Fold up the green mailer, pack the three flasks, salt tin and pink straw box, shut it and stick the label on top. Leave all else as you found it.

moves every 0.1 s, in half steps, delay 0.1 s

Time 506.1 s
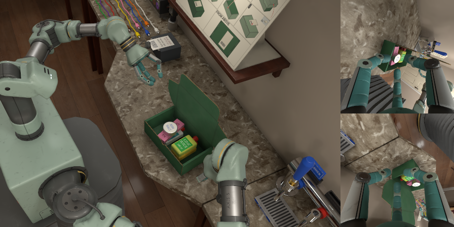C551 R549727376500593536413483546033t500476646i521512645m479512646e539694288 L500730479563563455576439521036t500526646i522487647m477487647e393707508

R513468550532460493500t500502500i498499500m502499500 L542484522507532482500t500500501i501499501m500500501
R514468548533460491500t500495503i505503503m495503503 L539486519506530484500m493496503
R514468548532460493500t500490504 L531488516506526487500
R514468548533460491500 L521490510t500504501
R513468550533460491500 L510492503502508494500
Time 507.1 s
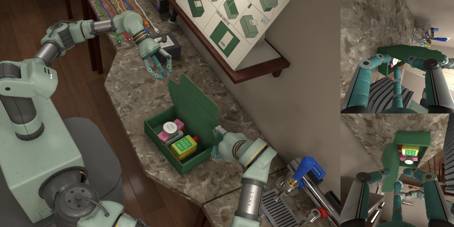C551 R554715397479570568402485485033t500475647i521512646m479512646e542700296 L510727483559558444570429501033t500525646i521487647m479488646e406709507

R509470552533460491500
R506470552533460491500
R505468554533460491500
R500470555533460491500
R496474557532462493500
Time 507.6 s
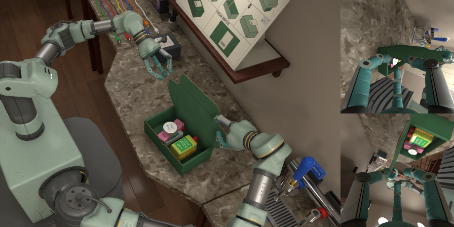C551 R556709408462556574410497456033t500475647i521512646m479512646e545703307 L510727483559558444570429501033t500525646i521487647m479488646e406709507

R488486558525470495500
R482498555517478496500
R477508546510488498500
R478512536
R482510521
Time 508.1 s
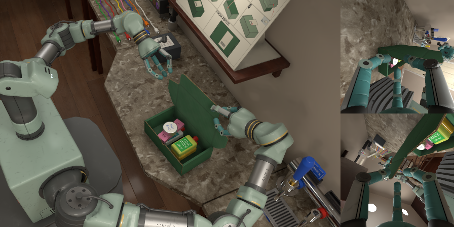C551 R553708419451547573419507441033t500475647i521512646m479512646e546705320 L510727483559558444570429501033t500525646i521487647m479488646e406709507

hold
hold
hold
hold
Rt500505500i496498500m504498500
hold
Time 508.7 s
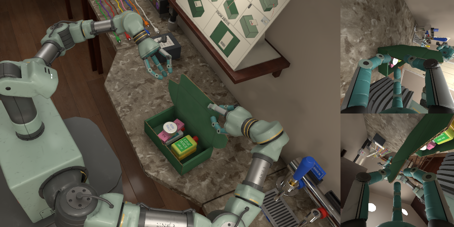C551 R552709421450546573420507441033t500475647i521512646m479512646e546706321 L510727483559558444570429501033t500525646i521487647m479488646e406709507

Rt500505500m504498500
Rt500505500i496498500m504497500
Rt500505500i496498500m504497500
Rt500505500i496498500m504497500
Rt500505500i496498500m505498500
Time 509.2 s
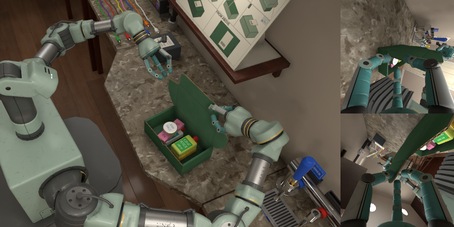C551 R552709421450546573420507441019t500483647i515509646m485508647e546706321 L510727483559558444570429501033t500525646i521487647m479488646e406709507

Rt500505500i496498500m505498500
Rt500505500i496497500m505498500
Rt500505500i496497500m505497500
Rt500503500i496497500m505497500
Rt500500499i495497500m505497500
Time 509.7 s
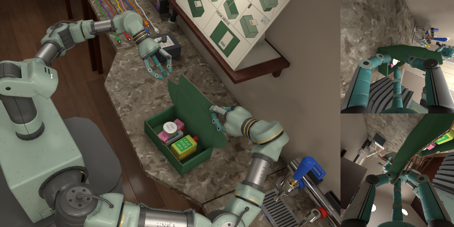C551 R552709421450546573420507441006t500489647i511506647m491506647e546706321 L510727483559558444570429501033t500525646i521487647m479488646e406709507

Ri495497499m500499499
Rt500500499i494496499
Rt500509497i493495495m509494495
Rt500519490i480488484m523487484
Rt500528482i470482471m533481472
